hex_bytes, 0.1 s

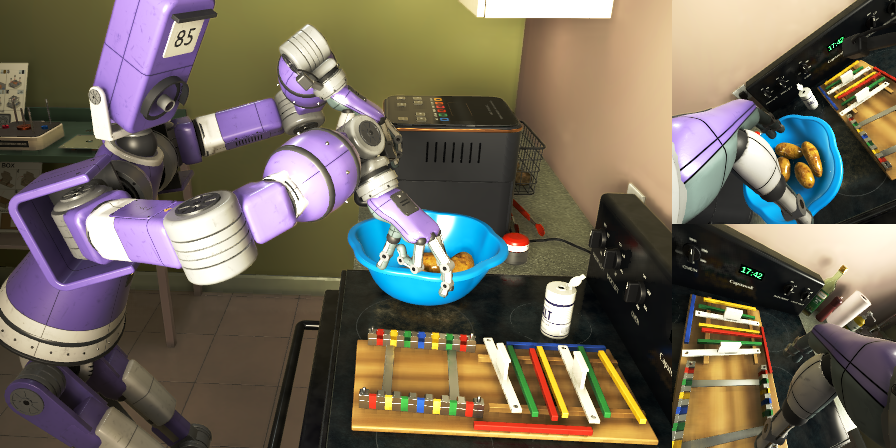R 119 479 868, 0 100 0, 77 0 -64, 96, tips 15 -12 123, 23 106 124, 6 106 125, -10 40 66. L 49 377 1120, 0 100 0, -100 0 1, 96, tips 15 12 123, 23 -106 124, 6 -106 125, -10 -41 66. Base. Camera 693, 0 41 91, 100 0 0

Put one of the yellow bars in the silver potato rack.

7FC8017FF80080080000080080080080080080080080080080080080080080080080080080000080080080080080080080080080080080080080B73285A
